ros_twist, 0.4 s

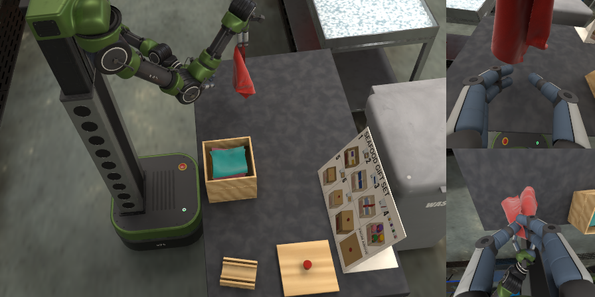R 507 79 353, 0 0 -100, 1 -100 0, 0, tips 0 -7 146, 12 1 147, -12 2 148. L 368 77 167, 86 1 -51, 1 -100 0, 25, tips 0 22 145, 12 -20 146, -12 -20 147. Base. Camera 404 -1271 1566, -1 58 -81, 99 -8 -7

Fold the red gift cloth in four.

right_twist: {linear: {x: 0.000, y: 0.001, z: 0.000}, angular: {x: 0.00, y: 0.00, z: 0.00}}
right_gripper: {position: 0.000}
right_thumb: {thumb_x: 0.000, thumb_y: 0.000, thumb_z: 0.000}
right_index: {index_x: 0.000, index_y: 0.000, index_z: 0.000}
right_middle: {middle_x: 0.000, middle_y: 0.000, middle_z: 0.000}
left_twist: {linear: {x: 0.000, y: 0.000, z: -0.018}, angular: {x: 0.00, y: -0.18, z: 0.00}}
left_gripper: {position: 0.025}
left_thumb: {thumb_x: 0.000, thumb_y: 0.000, thumb_z: 0.000}
left_index: {index_x: 0.000, index_y: 0.000, index_z: 0.000}
left_middle: {middle_x: 0.000, middle_y: 0.000, middle_z: 0.000}
cmd_vel: {linear: {x: 0.000, y: 0.000}, angular: {z: 0.000}}
